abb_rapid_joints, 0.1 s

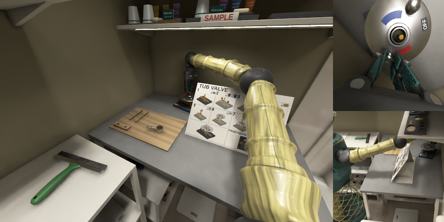R joints 121 52 53 55 112 91 -162, 856 -671 122, 0 0 -100, 35 94 0, 21. Torso joints 463. Base. Head -30 31. Camera 128 -47 495, 74 -43 -52, -51 -86 0
MoveAbsJ [120.7,51.7,53.1,54.5,112.0,91.2,-162.3], vmax, fine, tool0;
g_MoveTo 21.3;
Set_torso [463.3];
Set_base [0.0,0.0,0.0];
Set_head [-30.4,31.0];

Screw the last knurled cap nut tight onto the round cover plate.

MoveAbsJ [120.7,51.7,53.2,54.6,112.0,91.2,-162.5], vmax, fine, tool0;
g_MoveTo 17.7;
